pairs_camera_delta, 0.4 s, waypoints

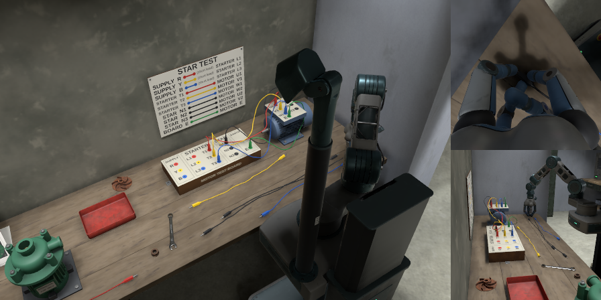R 593 0 1773, 13 71 69, -86 43 -28, 0, tips 0 -35 158, 17 0 159, 0 -24 98, -9 0 155. Base. Camera 2006, -7 -74 -67

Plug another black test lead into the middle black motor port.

position x=+0 y=+3 z=+2 rotation rx=+0.0 ry=-0.1 rz=+0.1 thumb thumb_x=+0 thumb_y=-1 thumb_z=+0 index index_x=-5 index_y=+0 index_z=-5 middle middle_x=+0 middle_y=+0 middle_z=+0 ring ring_x=+12 ring_y=+0 ring_z=-7 | base forward=+0 left=+0 turn_left=+0.0
